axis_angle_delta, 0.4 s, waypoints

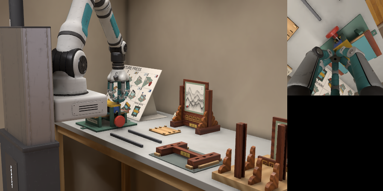R 454 316 143, 0 0 -100, 1 100 0, 19, tips 0 -16 147, 16 -5 146, 11 15 147, -10 15 147, -17 -5 146. Base. Camera -514 -1349 494, 55 82 -17, 83 -56 0

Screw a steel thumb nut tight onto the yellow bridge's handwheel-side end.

position: 0.0 0.2 -0.1; rotation: 0.00 0.00 -1.00 50.2; gripper: 0.4; thumb: 0.0 1.6 -0.9; index: -1.8 0.3 -1.1; middle: -1.8 -1.6 -1.4; ring: 1.3 -1.9 -1.4; little: 1.8 1.0 -1.2
base: 0.0 0.0 0.0
